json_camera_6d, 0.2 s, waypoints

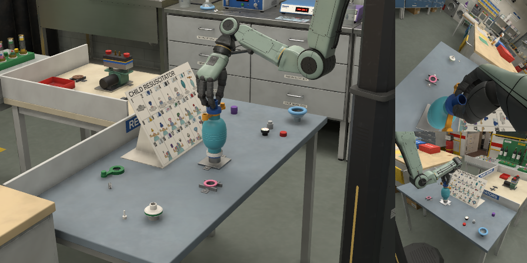R 57 -104 2192, 2 92 39, -66 30 -69, 19, tips 20 38 148, 31 75 150, 8 76 149, -13 48 75. Base. Camera 994, -2 -92 -39
{"arm": {"position": [0.057, -0.104, 2.192], "rotation": [0.754, 0.238, -0.612, -0.657, 0.304, -0.690], "gripper": 0.019, "thumb": [0.020, 0.038, 0.148], "index": [0.031, 0.075, 0.150], "middle": [0.008, 0.076, 0.149], "ring": [-0.013, 0.048, 0.075]}, "base": [0.000, 0.000, 0.000]}

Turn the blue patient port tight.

{"arm": {"position": [0.058, -0.104, 2.191], "rotation": [0.460, 0.339, -0.820, -0.888, 0.198, -0.416], "gripper": 0.004, "thumb": [0.022, 0.055, 0.143], "index": [0.029, 0.065, 0.147], "middle": [0.007, 0.068, 0.146], "ring": [-0.013, 0.049, 0.072]}, "base": [0.000, 0.000, 0.000]}
